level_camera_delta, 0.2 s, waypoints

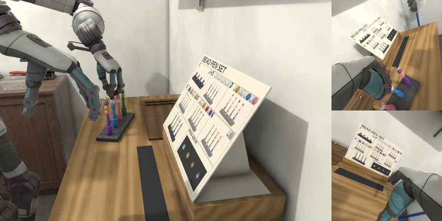R -226 193 499, 0 100 0, 100 0 -1, 119, tips 21 -14 152, 30 130 154, 6 130 155. L -229 305 988, 0 100 2, -83 -1 55, 1, tips 22 -47 152, 34 -67 154, 9 -70 154. Base. Camera 482, 0 37 93, 100 1 0

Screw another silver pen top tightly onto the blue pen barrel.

R500500500t500500500i500500500 L501500500498535501499t500492497i499505498m500505498 B500500500
